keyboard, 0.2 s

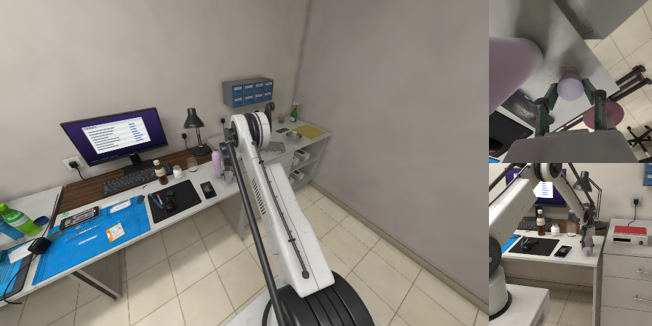R -108 764 825, 0 100 0, 100 0 0, 49. Camera 800, 0 61 80, 100 0 0

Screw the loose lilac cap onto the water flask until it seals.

> a3 r40 w1 x9
